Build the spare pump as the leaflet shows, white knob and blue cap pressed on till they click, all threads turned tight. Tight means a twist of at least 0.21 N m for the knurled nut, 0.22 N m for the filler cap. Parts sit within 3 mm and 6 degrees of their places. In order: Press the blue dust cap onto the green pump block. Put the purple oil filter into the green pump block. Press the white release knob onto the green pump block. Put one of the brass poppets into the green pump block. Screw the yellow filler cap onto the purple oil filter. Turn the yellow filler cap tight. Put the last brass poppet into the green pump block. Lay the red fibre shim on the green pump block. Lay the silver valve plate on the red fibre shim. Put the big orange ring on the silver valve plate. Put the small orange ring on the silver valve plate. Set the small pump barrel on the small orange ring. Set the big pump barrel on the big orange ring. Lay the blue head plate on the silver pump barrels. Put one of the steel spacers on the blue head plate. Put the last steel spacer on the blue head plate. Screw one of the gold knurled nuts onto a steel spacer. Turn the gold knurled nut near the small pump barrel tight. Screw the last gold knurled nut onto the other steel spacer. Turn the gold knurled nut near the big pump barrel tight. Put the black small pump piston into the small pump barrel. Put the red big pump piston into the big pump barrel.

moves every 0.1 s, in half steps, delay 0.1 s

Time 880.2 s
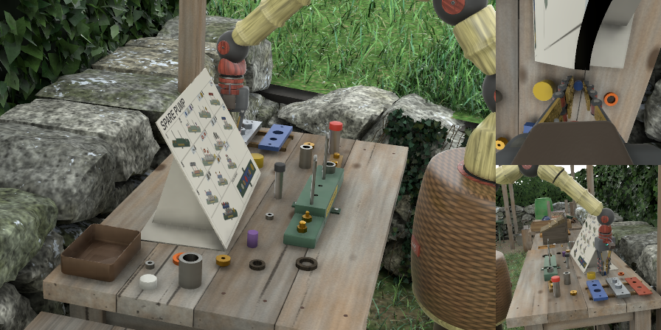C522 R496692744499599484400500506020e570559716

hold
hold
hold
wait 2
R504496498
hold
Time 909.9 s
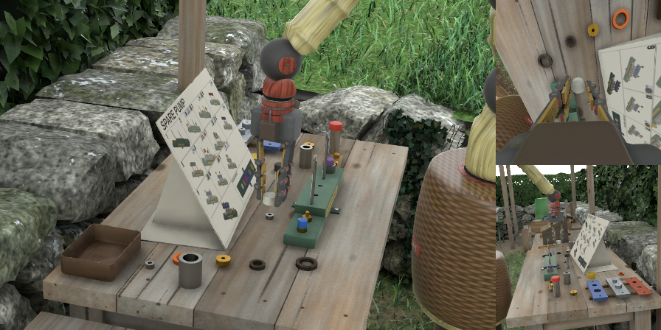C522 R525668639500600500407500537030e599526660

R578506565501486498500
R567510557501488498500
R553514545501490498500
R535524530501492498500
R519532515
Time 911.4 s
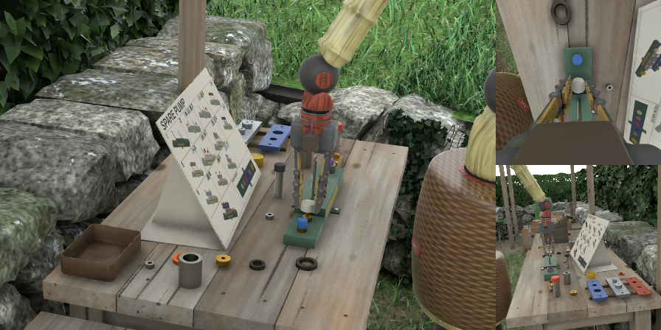C522 R542680653500600500403500526030e602525665

R503510503
R502512501
R503512503
R503508503
hold
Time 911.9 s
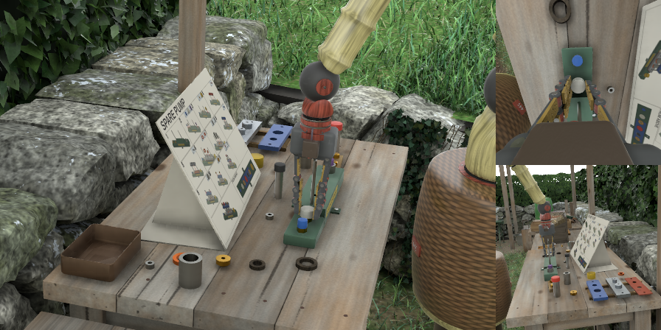C522 R542683653500600500403500525030e600527664

hold
R503506503
R503512503
R503518503
R503522503
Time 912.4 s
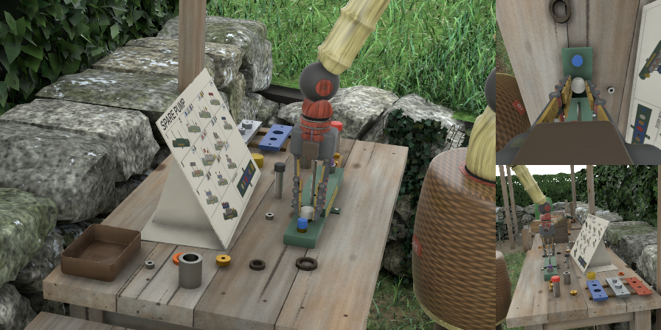C522 R542683653500600500403500525030e599527664

hold
R503522503
hold
hold
R503514503
R503506503
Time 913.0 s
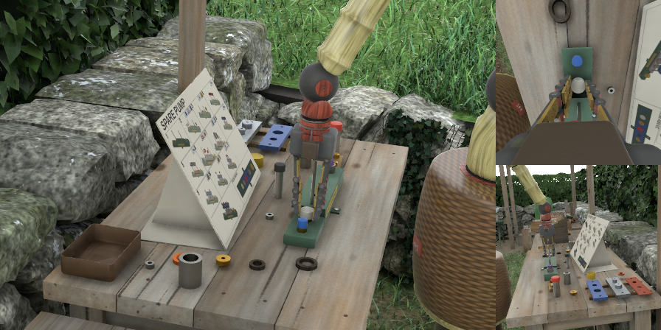C522 R542683653500600500403500525030e599528664

R503498503
R503492503
hold
hold
R503492503500500500515
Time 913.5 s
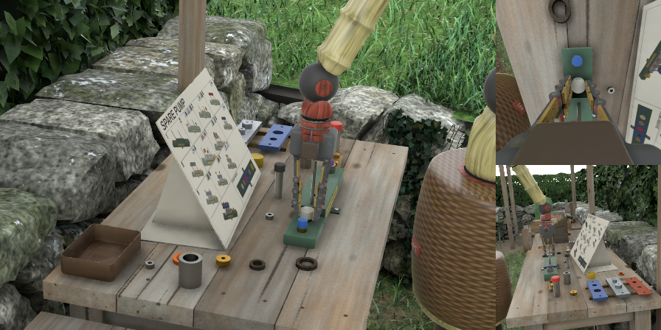C522 R542683653500600500403500525030e600527664

hold
hold
hold
hold
hold
hold
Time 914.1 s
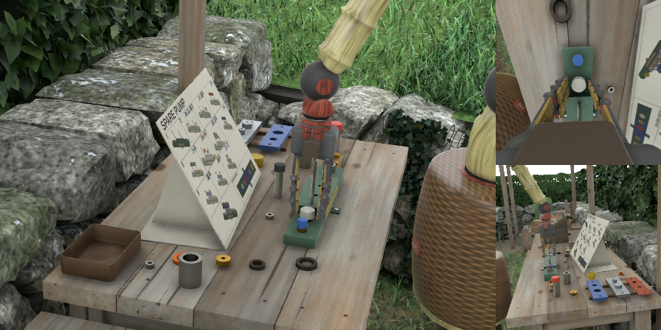C522 R542683653500600500403500525045e600527664

hold
hold
hold
R503468503
R502438501
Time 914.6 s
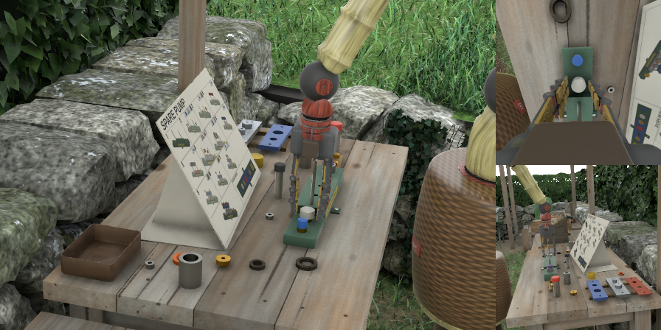C522 R542681653500600500403500525045e602526665

R503412503
R503400503
R502400501
R502408504501502498491
R505428517
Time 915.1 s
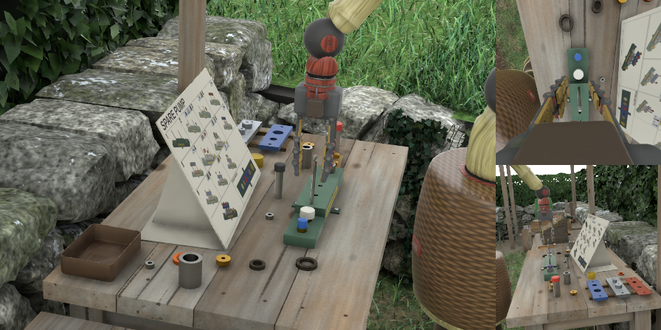C522 R542656653499600500403500526045e619516668

R508446532500504500500
R514466552500506500500
R519480572500508500500
R525490590501510498500
R527494601501512498500
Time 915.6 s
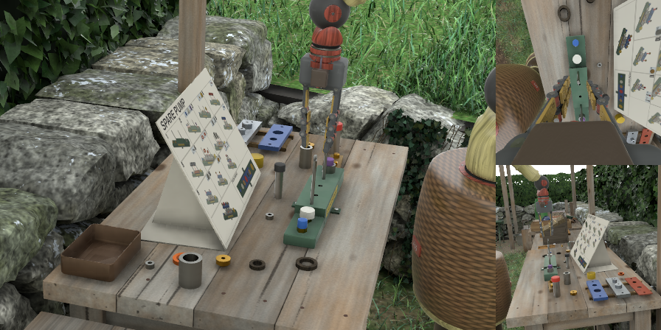C522 R546648668500600499405500532036e628513672

R529496605501512498500
R530498606503512500500
R530498606503514500500
R529496605503514500500
R530498603503512500500
